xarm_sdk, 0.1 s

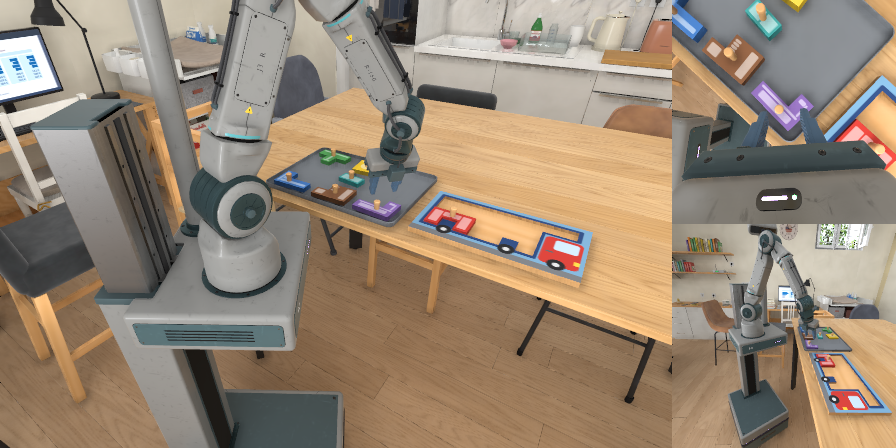R 349 261 86, -12 40 -91, 96 26 -1, 45. Base. Camera 272 -596 555, -4 83 -56, 100 3 -2
arm.set_servo_cartesian([349.2, 260.7, 86.5, -179.4, -24.6, 105.0])
arm.set_gripper_position(350)
base.move(0.0, 0.0, 0.0)

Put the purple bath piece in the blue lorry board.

arm.set_servo_cartesian([340.3, 261.8, 76.6, -179.4, -24.5, 113.0])
arm.set_gripper_position(354)
